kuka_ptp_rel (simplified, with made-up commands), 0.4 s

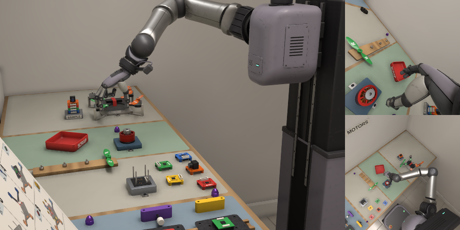R joints 113 58 53 119 -126 -55 77, 504 -168 123, 0 0 -100, 100 -4 0, 64, tips 12 1 104, 20 78 105, 5 78 105, -8 34 55. Torso joints 798. Base. Camera 725 1151 523, -28 -91 -31, -96 30 -1

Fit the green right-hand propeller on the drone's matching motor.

PTP_REL {A1 -7.55, A2 -20.06, A3 5.90, A4 -12.72, A5 1.07, A6 -2.76, A7 8.00}
GRIP(63.3)
SET_torso({t1 1.6})
